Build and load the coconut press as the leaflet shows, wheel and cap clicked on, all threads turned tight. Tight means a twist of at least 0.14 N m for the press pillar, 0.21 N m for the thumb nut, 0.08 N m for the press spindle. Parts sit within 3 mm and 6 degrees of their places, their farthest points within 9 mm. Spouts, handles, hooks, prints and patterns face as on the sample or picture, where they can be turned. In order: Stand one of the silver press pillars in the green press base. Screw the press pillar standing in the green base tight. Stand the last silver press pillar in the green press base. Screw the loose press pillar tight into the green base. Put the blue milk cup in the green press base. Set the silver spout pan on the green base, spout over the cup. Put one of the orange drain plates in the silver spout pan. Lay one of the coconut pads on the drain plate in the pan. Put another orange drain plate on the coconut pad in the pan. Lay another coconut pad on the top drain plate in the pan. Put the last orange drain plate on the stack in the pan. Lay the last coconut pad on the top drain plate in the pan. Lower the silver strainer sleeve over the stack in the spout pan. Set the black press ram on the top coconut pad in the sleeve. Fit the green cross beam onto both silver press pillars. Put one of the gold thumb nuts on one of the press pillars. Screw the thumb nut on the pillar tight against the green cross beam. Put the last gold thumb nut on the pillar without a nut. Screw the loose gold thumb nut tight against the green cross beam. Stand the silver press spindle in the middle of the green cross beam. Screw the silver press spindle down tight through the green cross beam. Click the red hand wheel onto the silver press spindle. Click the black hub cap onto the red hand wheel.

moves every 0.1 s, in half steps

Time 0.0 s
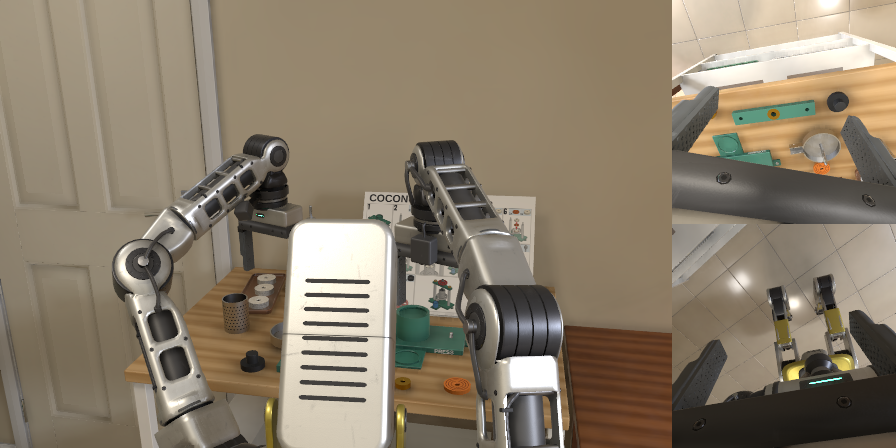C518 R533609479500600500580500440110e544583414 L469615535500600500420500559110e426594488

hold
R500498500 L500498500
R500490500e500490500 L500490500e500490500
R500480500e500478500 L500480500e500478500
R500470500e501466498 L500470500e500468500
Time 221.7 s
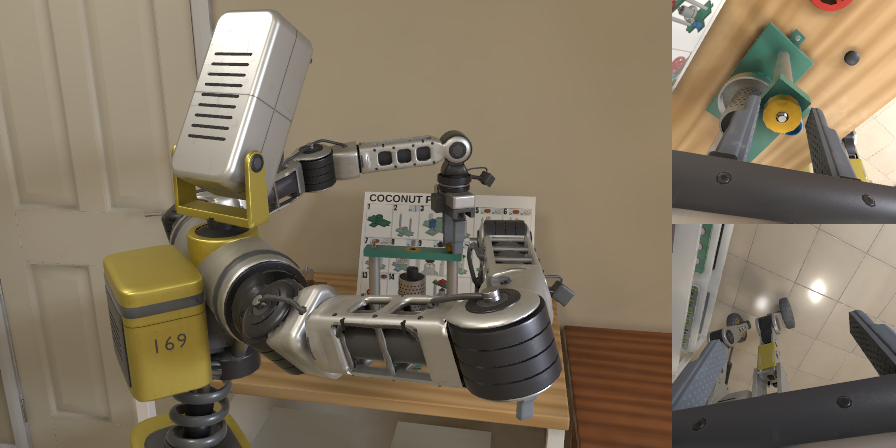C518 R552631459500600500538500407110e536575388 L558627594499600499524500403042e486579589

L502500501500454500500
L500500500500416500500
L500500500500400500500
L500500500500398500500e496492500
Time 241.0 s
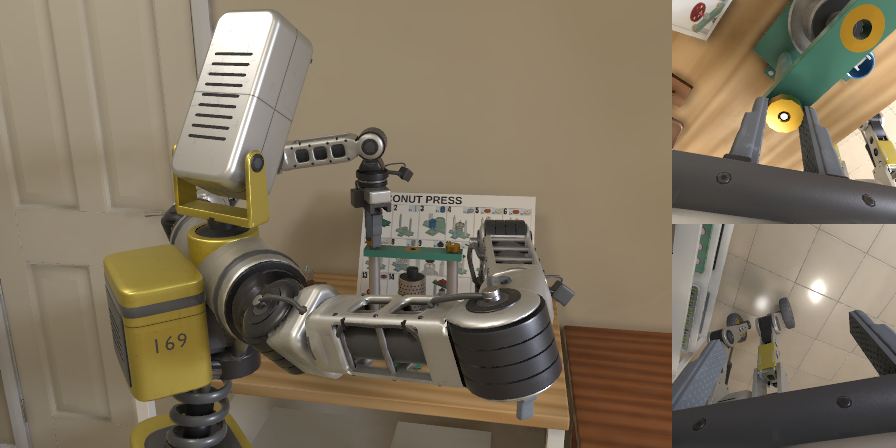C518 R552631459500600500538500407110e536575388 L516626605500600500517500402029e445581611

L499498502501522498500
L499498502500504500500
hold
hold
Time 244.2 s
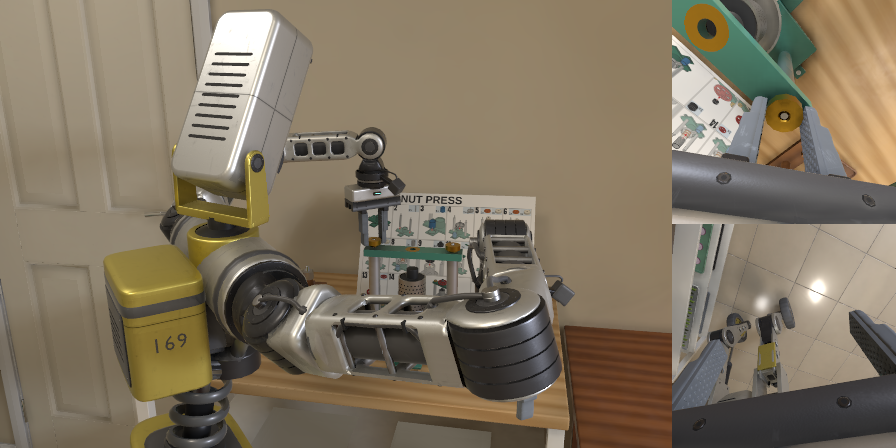C518 R552631459500600500538500407110e536575388 L516626605500600500407500463031e444575609

L500500500500542500500
L500500500500588500500
L500500500500608500500
L498500499500610500500e500500500
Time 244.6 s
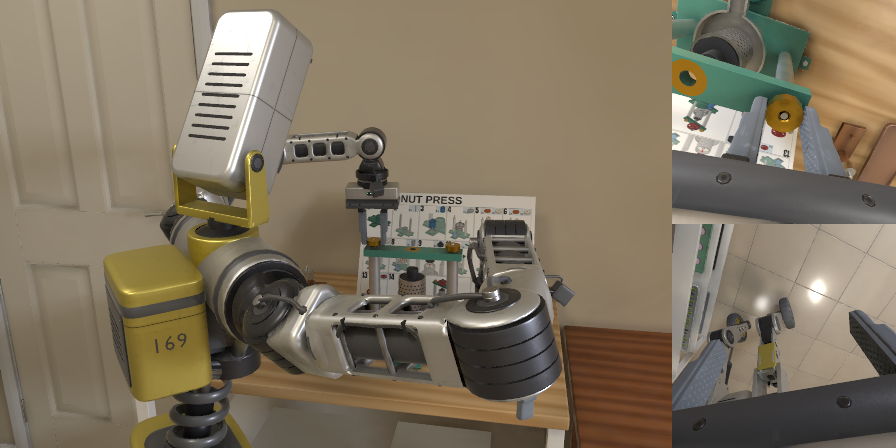C518 R552631459500600500538500407110e536575388 L517626605501600500403501526031e444576610

L498500499500610500500
L498500499500612500500
L498500499500612500500
L498500499500612500500e502504501
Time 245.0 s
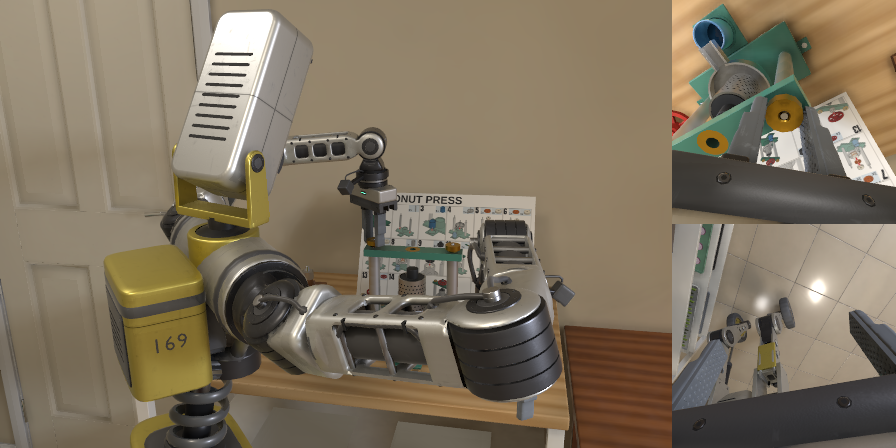C518 R552632459500600500538500407110e536575388 L517626605500600499454501589031e444577610

L498500499500612500500
L497500501500610500500
L497500501500610500500e500502500
L497500501502612501500
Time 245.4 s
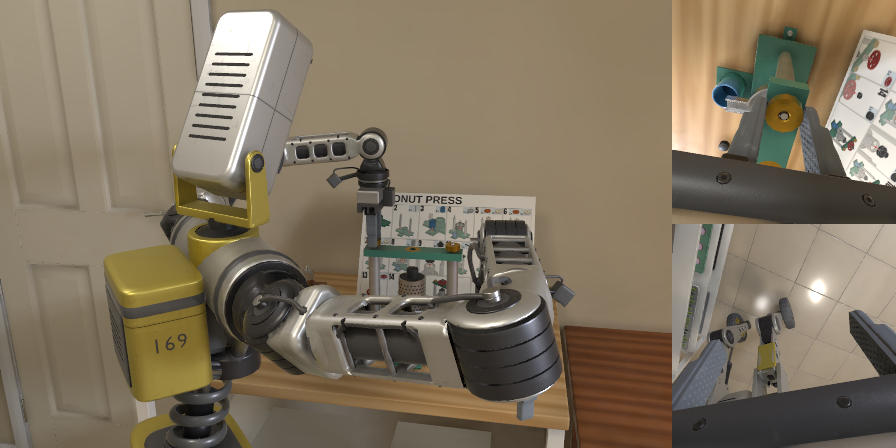C518 R552632459500600500538500407110e536575388 L517626605500600499535501594031e445578610

L497500501502612501500
L497500503502610501500
L497500503502610501500e500500500
L497500503502612501500
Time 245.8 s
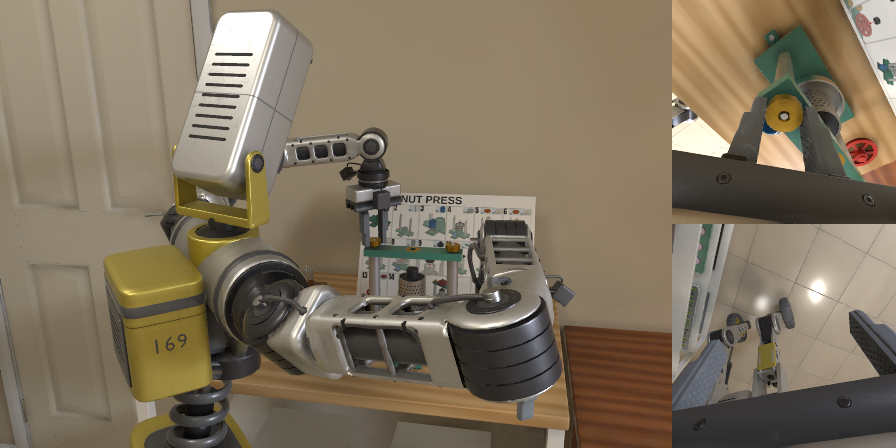C518 R552632459500600500538500407110e536575388 L517626605499600499593501536031e445579610

L498500504502612501500
L498500504502610501500e500500500
L498500504503610499500
L498500504501612498500
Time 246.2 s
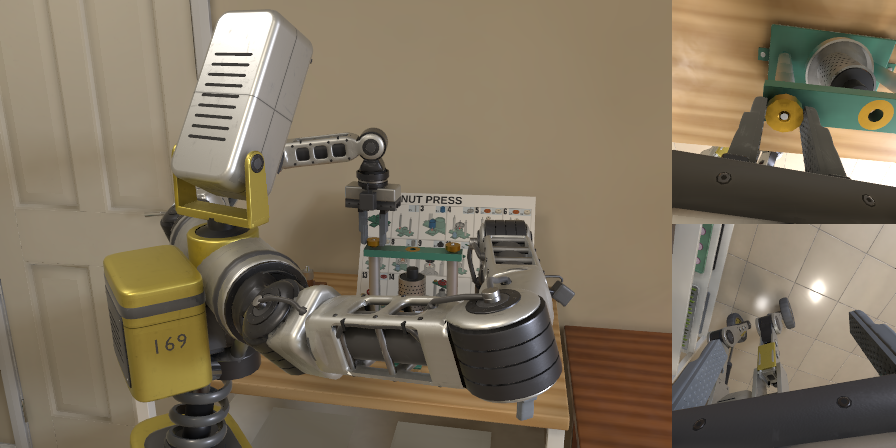C518 R552631459500600500538500407110e536575388 L516626605499600500589501455031e445580610

L498500504500612500500
L500498504500610500500e500500500
L501498503501610498500
L501498503501604498500
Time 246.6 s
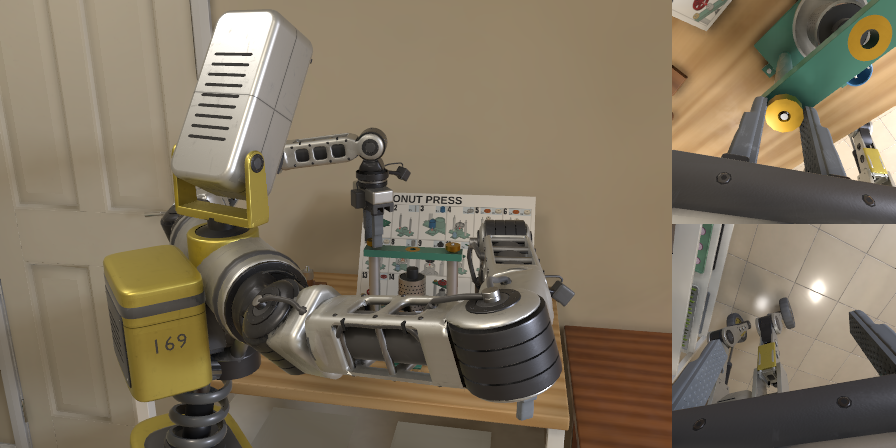C518 R552631459500600500538500407110e536575388 L516626605500600500527500404031e445581611

L501498503500566500500
hold
hold
hold
L501500503501498498511
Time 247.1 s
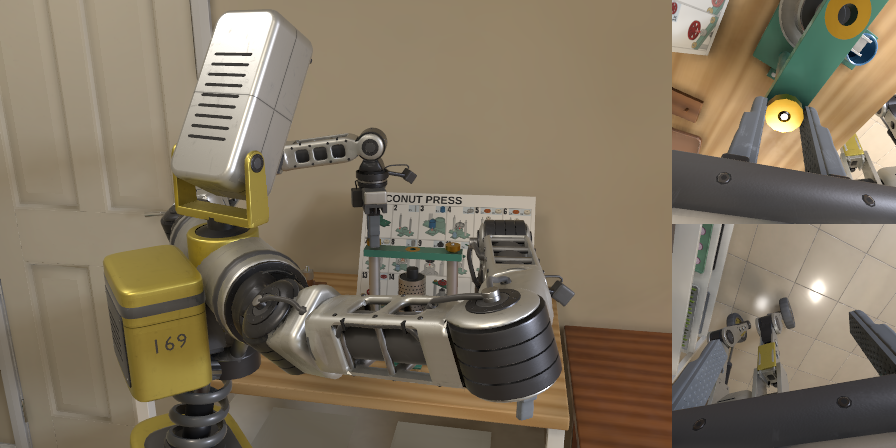C518 R552631459500600500538500407110e536575388 L516626605500600500508500400031e445581611

L501500503501490498500
L500500500500452500500
L500500500500412500500e501490498
L500502500500392500500
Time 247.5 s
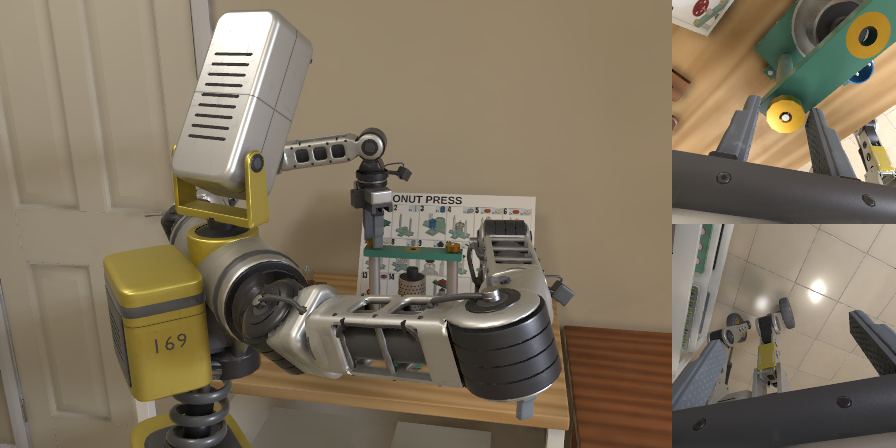C518 R552631459500600500538500407110e536575388 L516626605500600501542501409042e445581611

L501500498500390500500
L499500497500390500500
L500500500500390500500e501490498
L500500500498390499500
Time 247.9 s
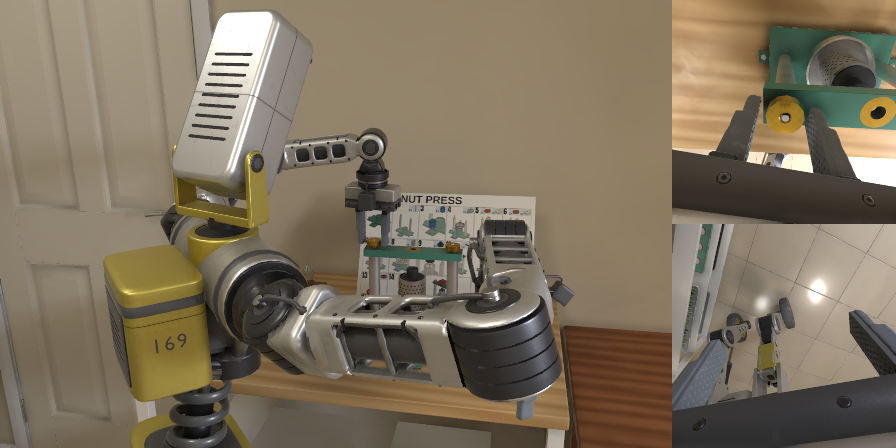C518 R552631459500600500538500407110e536575388 L516627605499600501595501469042e445580610

L500500500500390500500
L500500500500388500500
L500500500500388500500e498494499
L500500500500390500500
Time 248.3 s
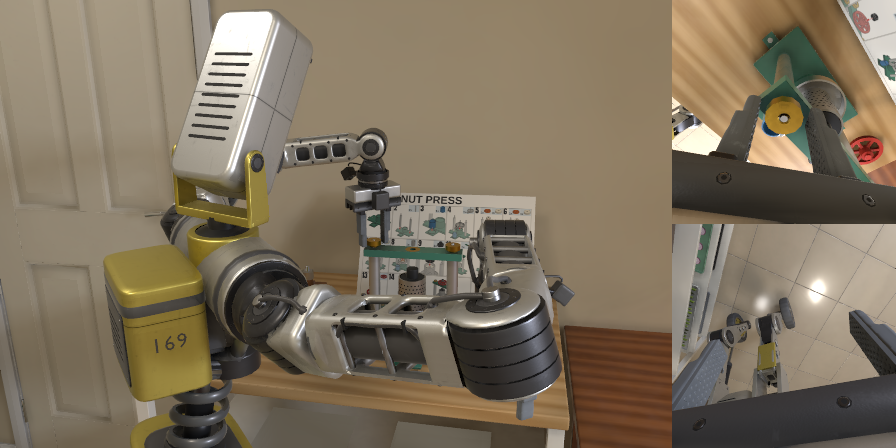C518 R552631459500600500538500407110e536575388 L516627605499600500586501550042e445579610

L500500500500390500500
L500500500498390499500e498494499
L500500500498390499500
L500500500500390500500
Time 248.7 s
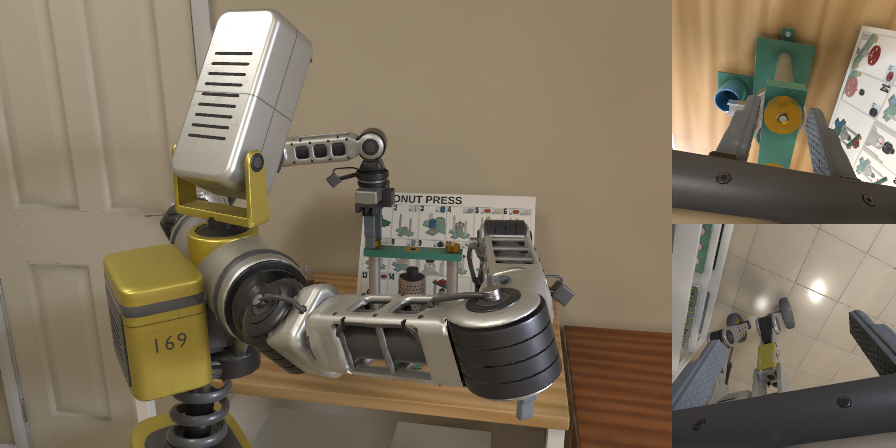C518 R552631459500600500538500407110e536575388 L516626605500600499521501598042e445578610

L500500500500390500500
L500500500500390500500e496492498
L500500500500390500500
L501500498500390500500
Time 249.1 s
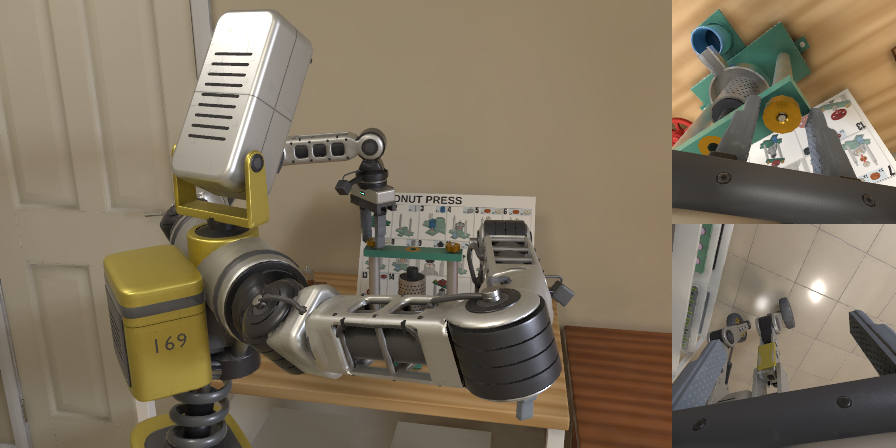C518 R552632459500600500538500407110e536575388 L516627605500600500442500582042e444577610

L500500500498388499500e496492498
L500500500498388499500
L500498500500390500500
L500500500500390500500
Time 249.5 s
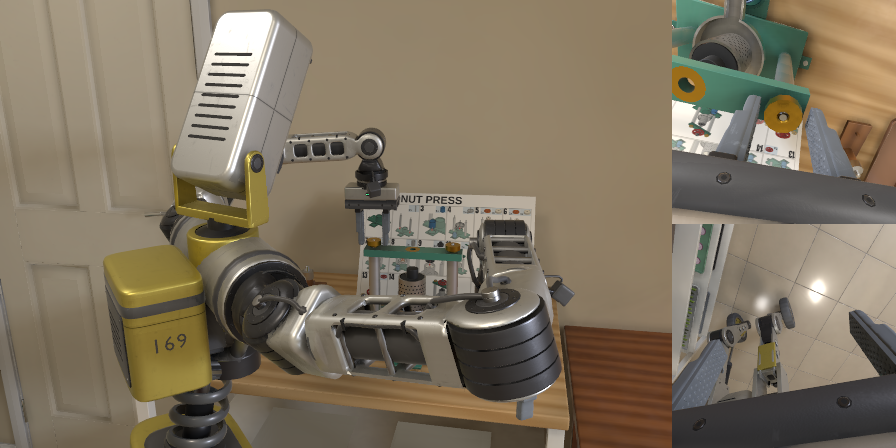C518 R552631459500600500538500407110e536575388 L516626605501600500401501512042e444576610

L500500500500398500479e501492498
L500500500500434500500
L500500500500482500500
L500500500500542500500
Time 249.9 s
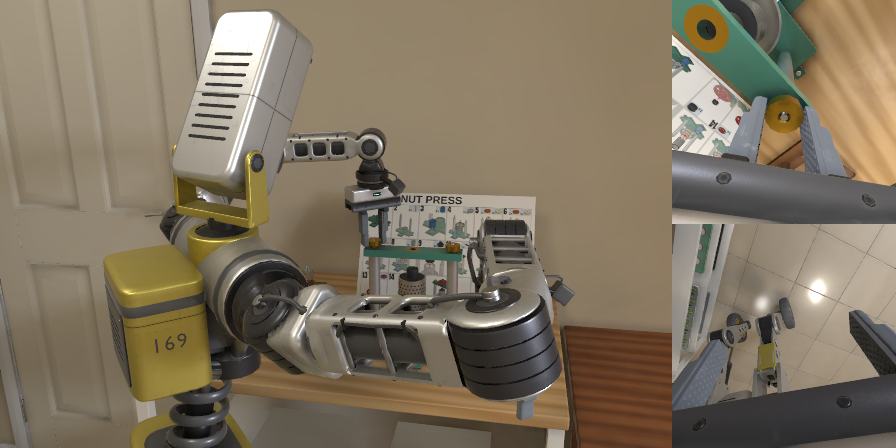C518 R552631459500600500538500407110e536575388 L516626605501600500407501464031e444575609

L500500500500588500500
L500500500500608500500e502504501
L500500500500610500500
L498500499500610500500
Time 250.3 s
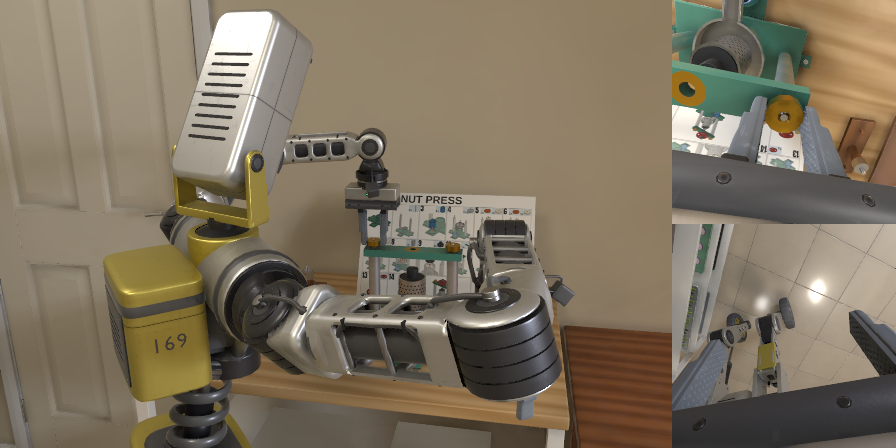C518 R552631459500600500538500407110e536575388 L517627605501600500407501536031e444576610

L498500499500612500500e500500500
L498500499500612500500
L498500499500612500500
L497500501500610500500
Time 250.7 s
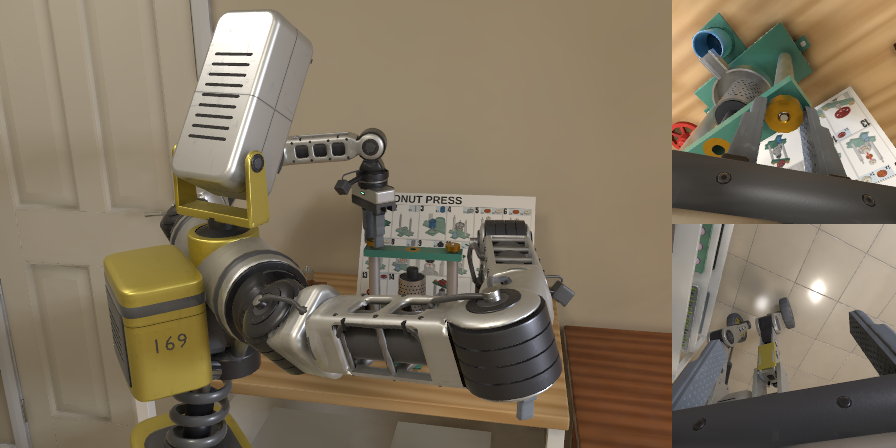C518 R552632459500600500538500407110e536575388 L517627605500600499464501593031e445577610

L497500501500610500500
L497500501500612500500e500500500
L497500501500612500500
L497498501500610500500
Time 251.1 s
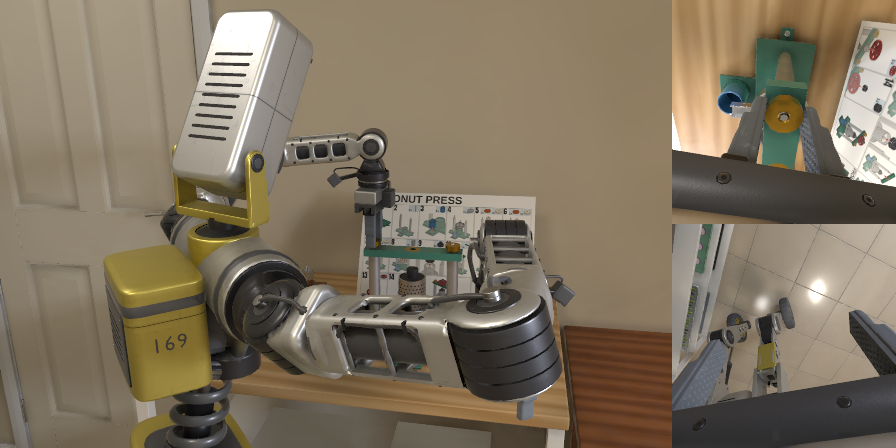C518 R552631459500600500538500407110e536575388 L517627605500600499546501589031e445578610

L497498501500610500500
L497498501500612500500e500500500
L497498501500612500500
L499498502500612500500
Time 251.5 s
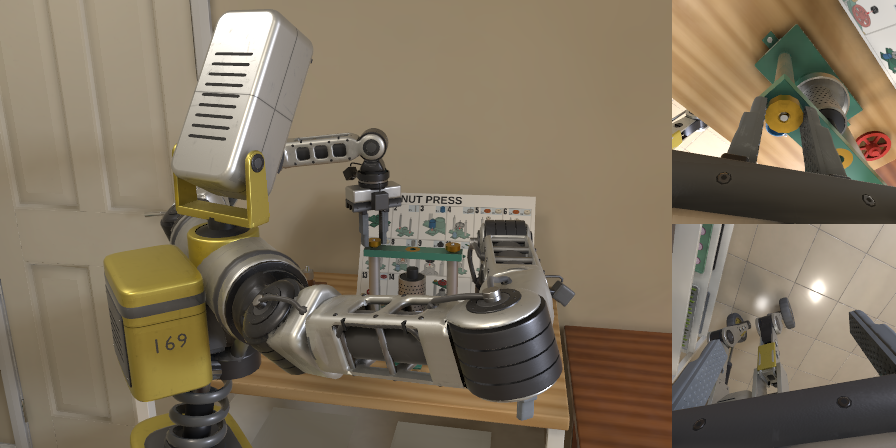C518 R552631459500600500538500407110e536575388 L516627605499600500597501526031e445579610

L499498502500610500500
L499498502501610498500e496498500
L499498502501612498500
L499498502500612500500
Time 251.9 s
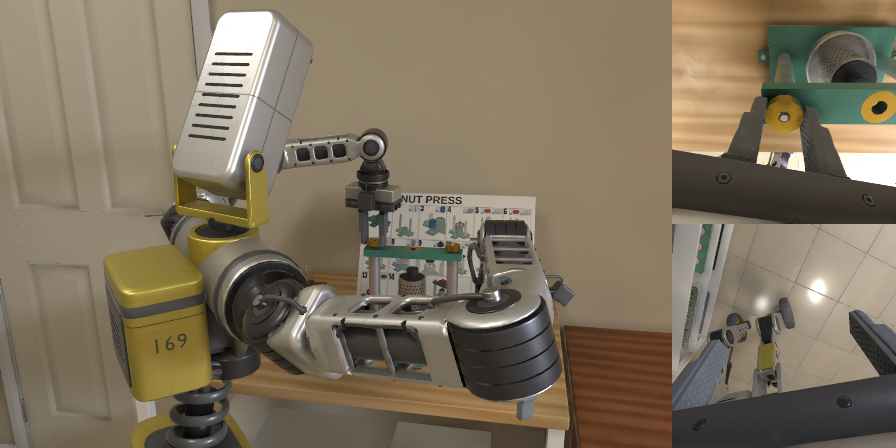C518 R552632459500600500538500407110e536575388 L516627605499600500584501446031e445580610

L499498502500610500500
L499498502501610498500e497502501
L499498502501604498500
L499498502500566500500
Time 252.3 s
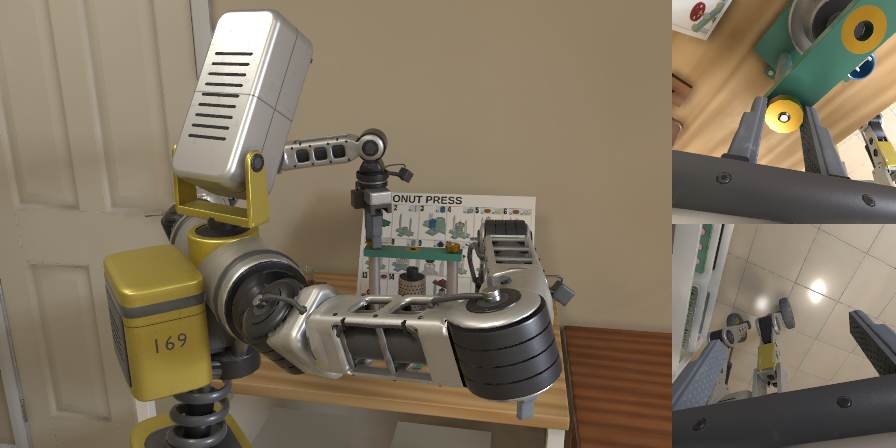C518 R552631459500600500538500407110e536575388 L516627605500600501518501402031e445581611

hold
hold
L499498502500500500500
hold
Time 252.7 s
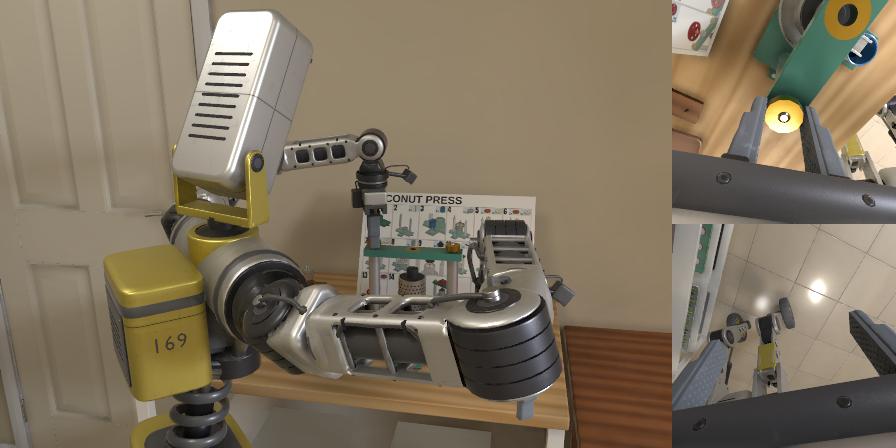C518 R552631459500600500538500407110e536575388 L516627605500600501507501400031e445581611

hold
L499498502500498500511
L499500502500488500500
L500500500500450500500
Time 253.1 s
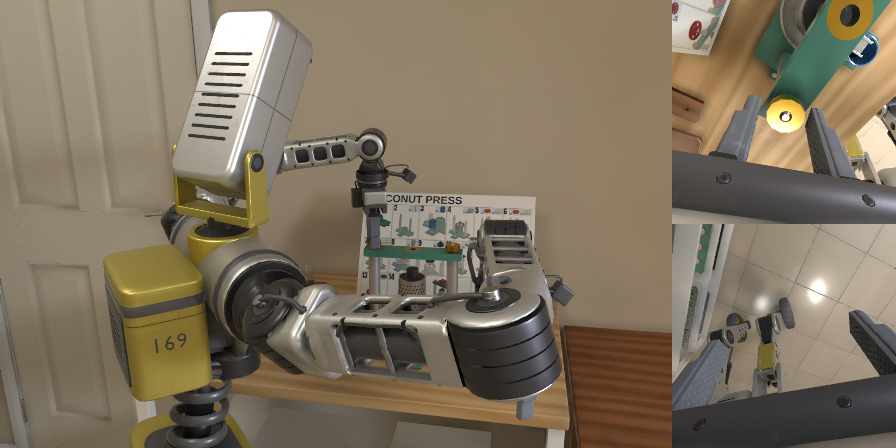C518 R552631459500600500538500407110e536575388 L516627605500600501511501401042e445581611

L500502500500412500500e501492498
L500500500500394500500
L501500498500390500500
L501500498500388500500
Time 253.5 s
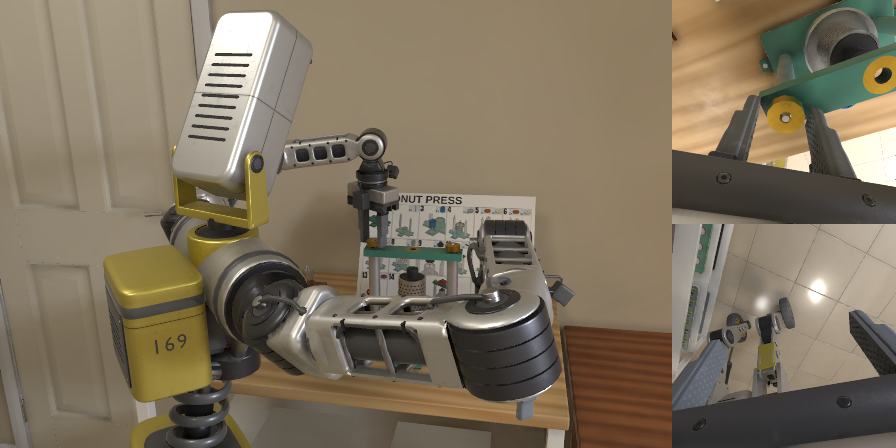C518 R552631459500600500538500407110e536575388 L516627605499600500575501433042e445581610

L500500500500388500500e498492499
L500500500500390500500
L500500500500390500500
L500500500500390500500
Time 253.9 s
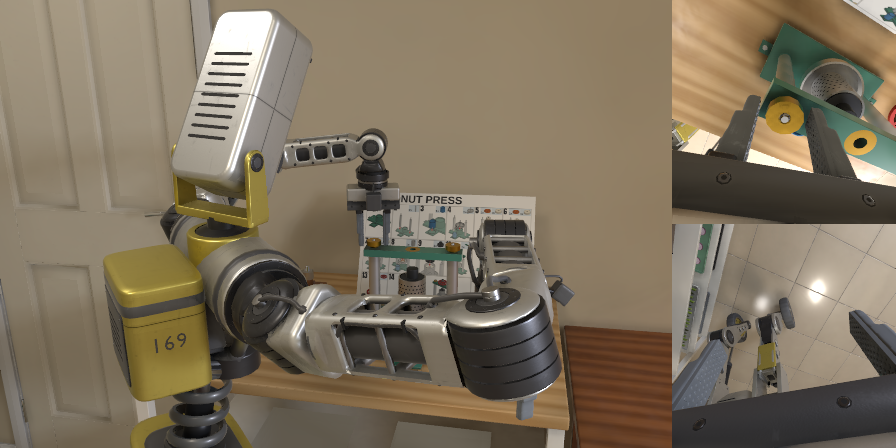C518 R552631459500600500538500407110e536575388 L516627605499600500599501511042e445580610

L500500500500390500500e501492498
L500500500500390500500
L500498500500390500500
L500500500498388499500e498494499
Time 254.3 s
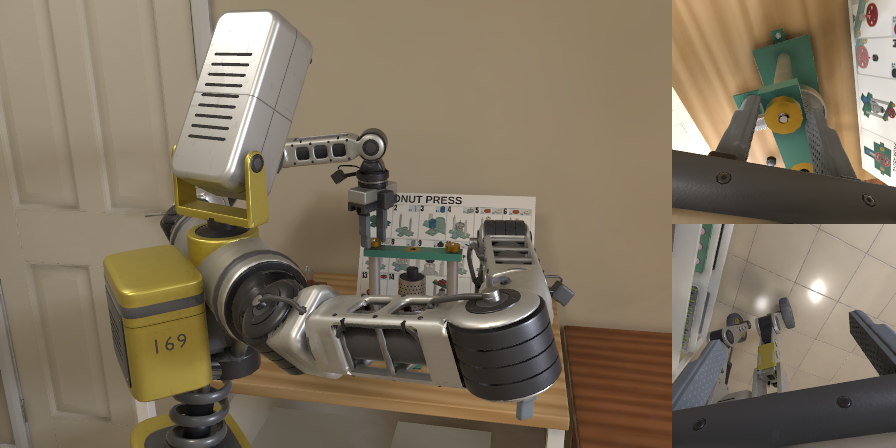C518 R552631459500600500538500407110e536575388 L516627605499600500559501581042e445579610

L500500500498388499500
L500500500500390500500
L501500498500390500500
L500500500500390500500e498494499
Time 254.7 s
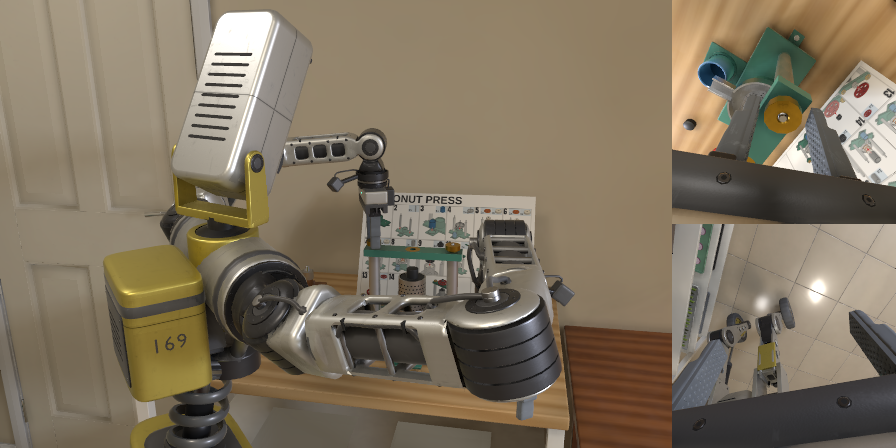C518 R552631459500600500538500407110e536575388 L516627605500600499480501598042e445578610

L500500500500390500500
L500500500500390500500
L500500500500388500500e496492498
L500500500500388500500
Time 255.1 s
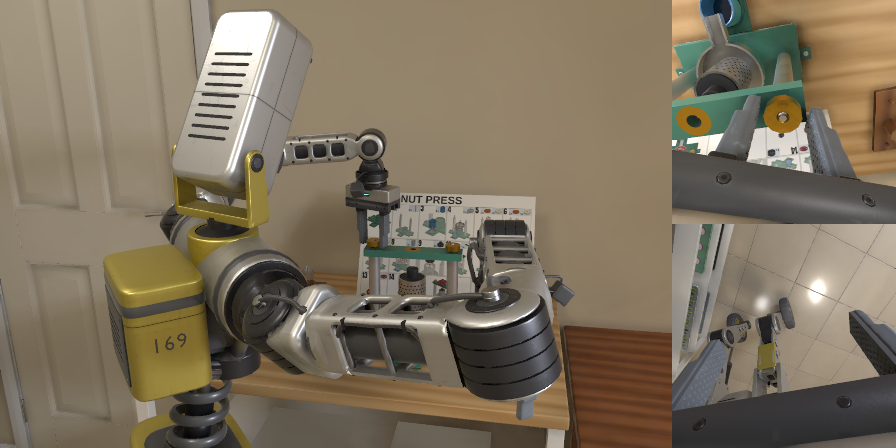C518 R552631459500600500538500407110e536575388 L516627605500600500414500551042e444577610

L500500500498398499479
L500500500498436499500
L499500502500482500500
L500500500500540500500e498496499
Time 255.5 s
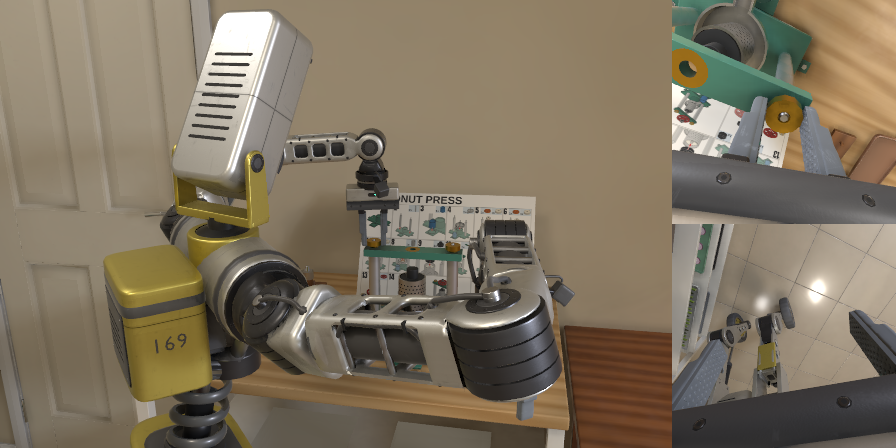C518 R552631459500600500538500407110e536575388 L516627605501600500400501505030e444577610

L500500500500588500500
L500500500500608500500
L499500502500610500500
L497500501500610500500e500500500
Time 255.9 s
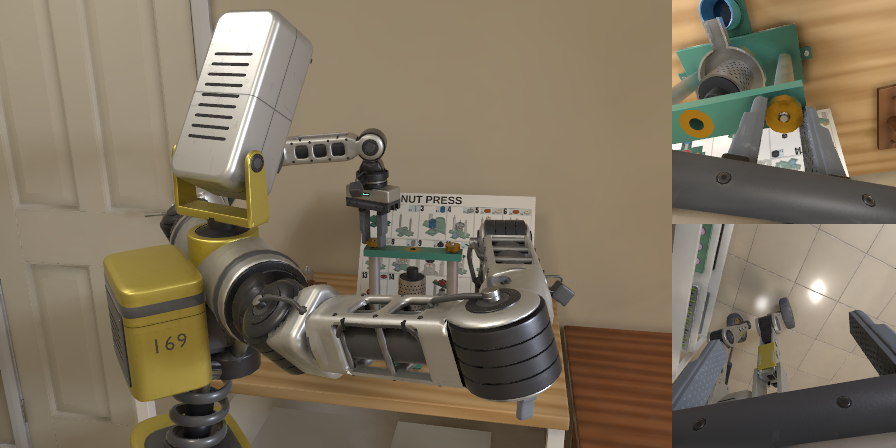C518 R552631459500600500538500407110e536575388 L517627605500600499429501570030e444578610

L497500501500612500500
L498500499500612500500
L497500501500610500500
L497500501500610500500e500500500
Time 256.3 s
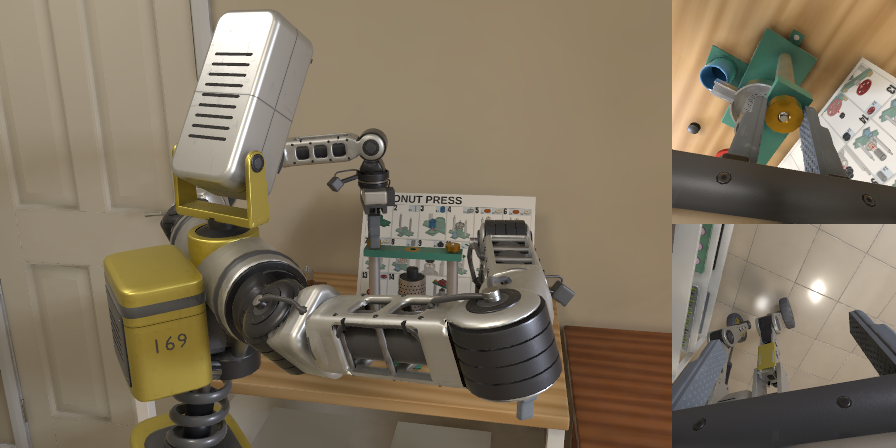C518 R552631459500600500538500407110e536575388 L517627605500600499504501600030e445579610

L497500501500612500500
L497500501500612500500
L497500501500612500500
L497500501500612500500e500500500
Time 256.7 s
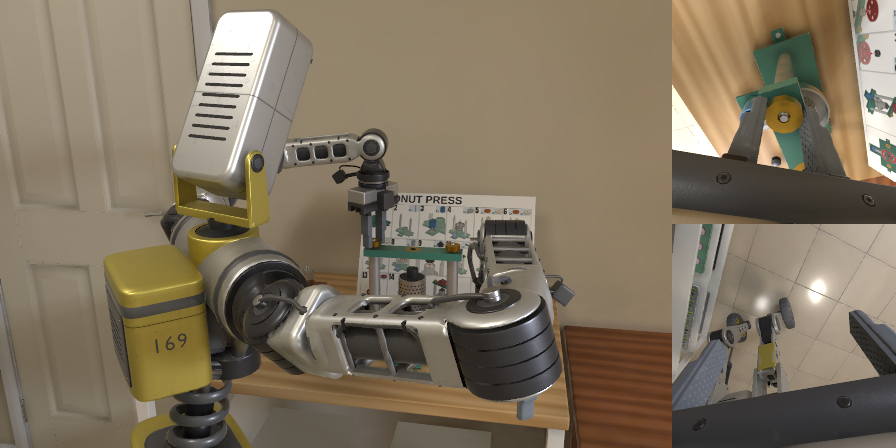C518 R552631459500600500538500407110e536575388 L516627605499600499577501563030e445580610

L497500501500610500500
L499498502500610500500
L499498502500612500500
L499498502501612498500e497502501
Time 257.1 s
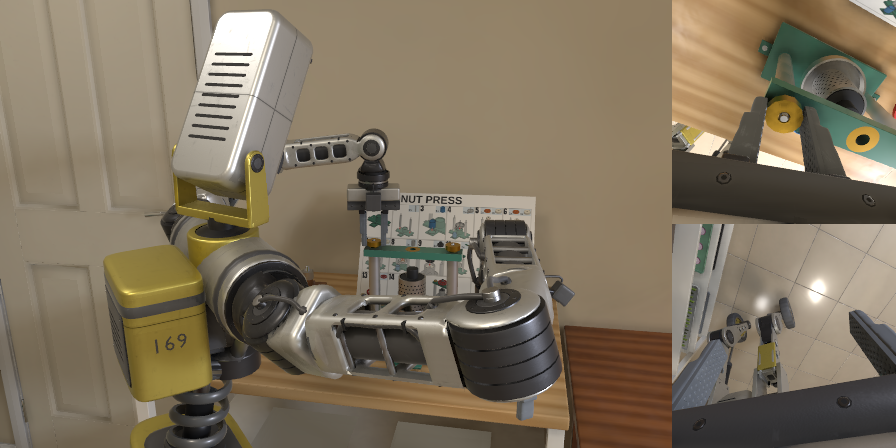C518 R552631459500600500538500407110e536575388 L516627605499600500599501485030e446580610

L499498502501610498500
L499498502501610498500
L499498502501612498500e496498500
L499498502501612498500
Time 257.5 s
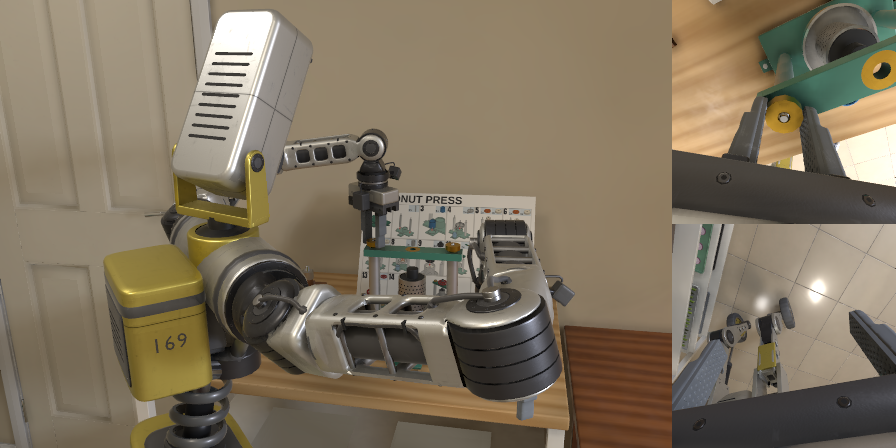C518 R552631459500600500538500407110e536575388 L516627605499600500555501417030e445581611

L499498502500604500500
L499498502500564500500
L499498502500522500500
hold
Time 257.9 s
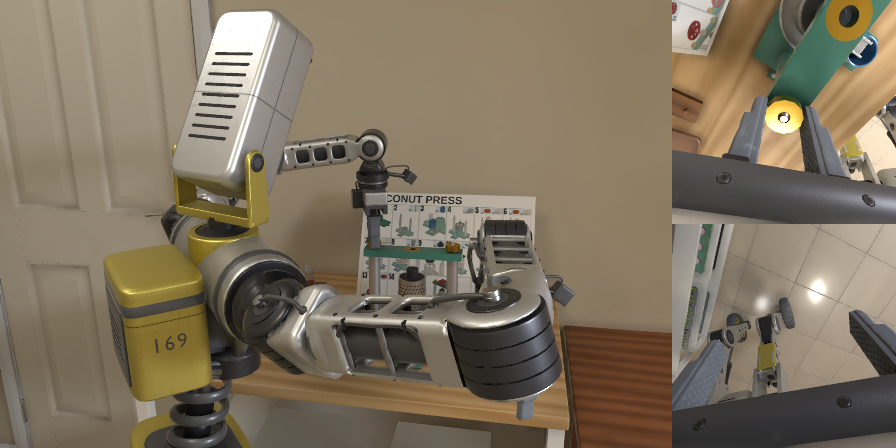C518 R552631459500600500538500407110e536575388 L516627605500600500508500400030e445581611

hold
L499500502500498500511
L499500502500490500500
L499500502500454500500
L499500502500414500500e498494499
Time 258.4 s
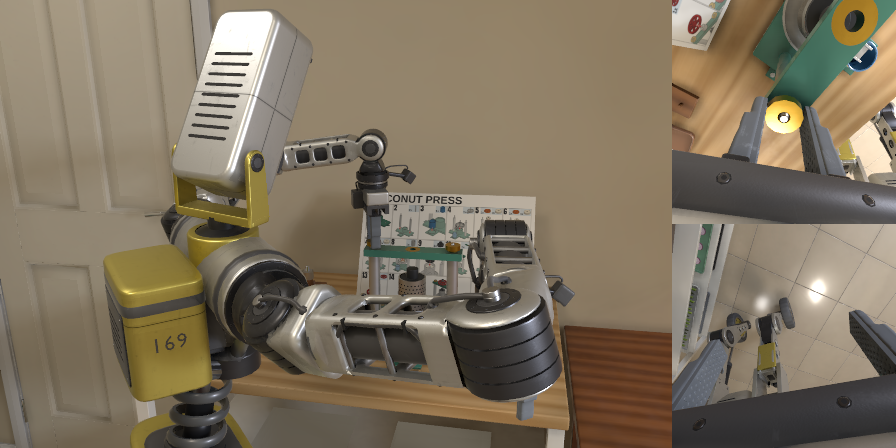C518 R552631459500600500538500407110e536575388 L516627605500600501522501402030e445582611

L499500502500396500500
L499500502500392500500
L500500500500394500500
L501500498500394500500e501492498
